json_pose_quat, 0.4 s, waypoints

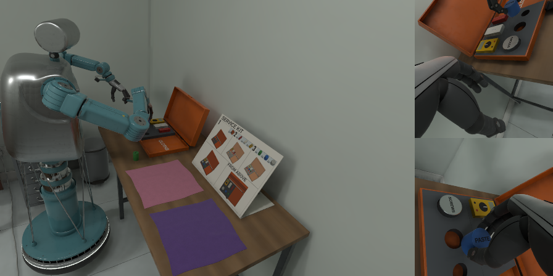R 497 24 98, 0 0 -100, 71 70 0, 32, tips 15 23 124, 21 70 125, 4 70 125. L 417 313 118, 0 0 -100, -82 57 0, 63, tips 15 -8 125, 22 -85 125, 4 -86 125. Base. Camera 68 -1273 730, 50 73 -47, 85 -51 12
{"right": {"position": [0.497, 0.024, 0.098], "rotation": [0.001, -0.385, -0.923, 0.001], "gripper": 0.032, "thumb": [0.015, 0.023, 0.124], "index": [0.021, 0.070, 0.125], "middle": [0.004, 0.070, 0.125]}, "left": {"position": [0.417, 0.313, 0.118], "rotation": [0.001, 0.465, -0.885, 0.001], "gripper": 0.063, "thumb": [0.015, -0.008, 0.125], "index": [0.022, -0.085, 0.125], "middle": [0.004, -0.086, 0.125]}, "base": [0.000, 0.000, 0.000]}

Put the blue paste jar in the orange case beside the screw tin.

{"right": {"position": [0.487, 0.048, 0.070], "rotation": [0.001, -0.385, -0.923, 0.000], "gripper": 0.017, "thumb": [0.018, 0.054, 0.113], "index": [0.020, 0.048, 0.118], "middle": [0.004, 0.058, 0.121]}, "left": {"thumb": [0.015, -0.007, 0.125], "index": [0.022, -0.086, 0.125]}}
